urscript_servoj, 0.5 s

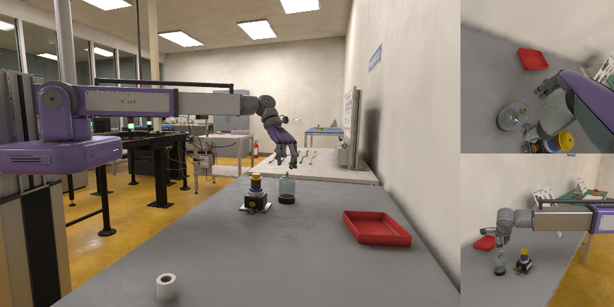R joints -15 89 198 -36 -79 78, 776 93 143, 0 0 -100, 51 -86 0, 58, tips 15 11 122, 24 84 123, 6 84 123, -9 32 78, -18 33 70. Torso joints 711. Base. Camera 642 -842 312, -7 99 -14, 100 7 -1
servoj([-0.2672, 1.5464, 0.198, -0.6307, -1.3850, 1.3674])
rq_move(97)
set_thumb([0.015, 0.011, 0.122])
set_index([0.024, 0.084, 0.123])
set_middle([0.006, 0.084, 0.123])
set_ring([-0.009, 0.032, 0.078])
set_little([-0.018, 0.033, 0.070])
set_torso([0.711])
set_base([0.000, 0.000, 0.0000])

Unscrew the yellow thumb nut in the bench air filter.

servoj([-0.2630, 1.5747, 0.199, -0.6413, -1.6461, 1.6618])
rq_move(171)
set_thumb([0.016, 0.021, 0.121])
set_index([0.023, 0.074, 0.123])
set_middle([0.006, 0.072, 0.121])
set_ring([-0.009, 0.031, 0.077])
set_little([-0.018, 0.032, 0.070])
